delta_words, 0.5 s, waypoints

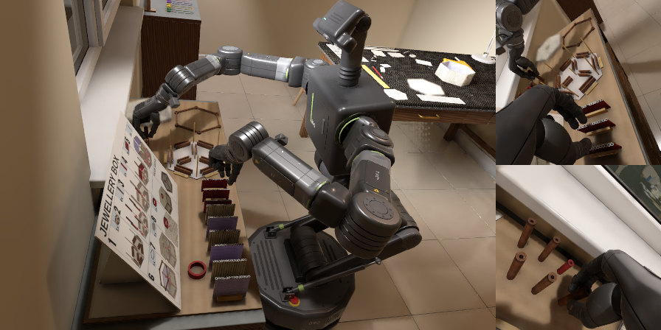R -241 697 1014, 0 100 -1, -98 0 -18, 7, tips 15 35 124, 23 57 125, 6 57 125, -10 41 61, -21 40 55. L 36 638 767, 0 100 0, 42 0 -91, 20, tips 15 -29 124, 23 -64 125, 6 -64 125, -10 -40 66, -22 -40 60. Base. Camera 775, 9 61 79, 99 -14 0

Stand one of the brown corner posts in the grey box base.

R right 43 up 82 away 22 tipaway 0 close 7t500505499i500498499m500497499r500501499l500500499 L right 0 close 1t500500500i500500500m500500500r500500500l500500500 B500499500
